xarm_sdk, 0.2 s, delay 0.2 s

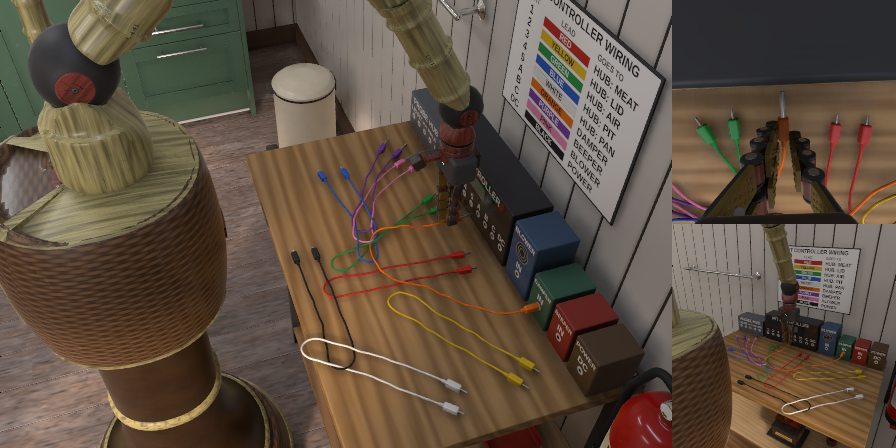R 670 -20 59, 2 -1 -100, 0 -100 1, 12. Base. Camera 160 -952 1088, 19 68 -71, 96 -29 -3
arm.set_servo_cartesian([670.1, -20.0, 58.6, 179.7, -1.0, 0.2])
arm.set_gripper_position(75)
base.move(0.0, 0.0, 0.0)

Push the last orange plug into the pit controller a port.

arm.set_servo_cartesian([675.9, -21.3, 58.1, 179.6, -0.9, 0.7])
arm.set_gripper_position(0)
base.move(-0.1, 0.0, 0.0)
